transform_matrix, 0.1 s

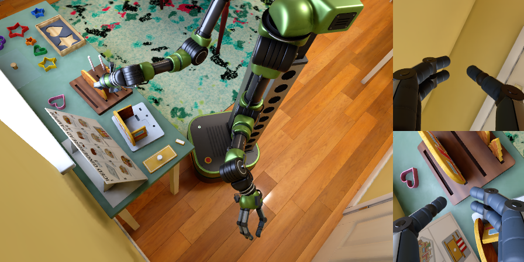R 666 -57 936, 30 -42 -86, -95 -4 -32, 33, tips 0 -26 145, 12 25 147, -12 25 147. L 207 696 969, 14 92 -36, -93 0 -36, 24, tips 0 21 145, 12 -20 147, -12 -20 147. Base. Camera 493 748 1927, -17 -45 -88, -97 22 7
right matrix: -0.094 -0.948 0.304 0.666 -0.909 -0.043 -0.416 -0.057 0.407 -0.315 -0.857 0.936; gripper: 0.033; thumb: 0.000 -0.026 0.145; index: 0.012 0.025 0.147; middle: -0.012 0.025 0.147
left matrix: 0.331 -0.934 0.138 0.207 -0.390 -0.002 0.921 0.696 -0.859 -0.358 -0.365 0.969; gripper: 0.024; thumb: 0.000 0.021 0.145; index: 0.012 -0.020 0.147; middle: -0.012 -0.020 0.147
base: 0.000 0.000 0.000

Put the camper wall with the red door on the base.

right matrix: 0.134 -0.929 0.345 0.699 -0.765 -0.318 -0.560 -0.106 0.630 -0.189 -0.754 0.937; index: 0.012 0.024 0.146
left matrix: 0.331 -0.934 0.138 0.207 -0.389 -0.002 0.921 0.696 -0.860 -0.358 -0.363 0.969; gripper: 0.023
